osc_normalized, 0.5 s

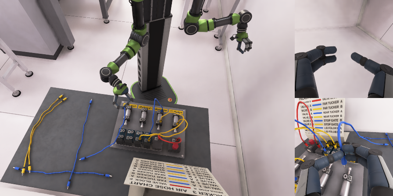R 456 -445 207, 93 -19 -32, -21 -98 -3, 0, tips 0 -9 126, 12 5 132, -12 9 130. L 383 480 245, 87 -17 -47, -44 21 -88, 31, tips 0 24 129, 12 -24 130, -12 -24 130. Base. Camera 904 -512 1073, -46 22 -86, 40 92 2

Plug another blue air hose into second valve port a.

[0.604, 0.235, -0.259, -0.148, -0.234, 0.038, 1.00, 0.000, 0.000, 0.000, 0.000, 0.000, 0.000, 0.000, 0.000, 0.000, 0.000, 0.000, 0.000, 0.000, 0.000, 0.000, 0.51, 0.000, 0.000, 0.000, 0.000, 0.000, 0.000, 0.000, 0.000, 0.000, 0.000, 0.000, 0.000]
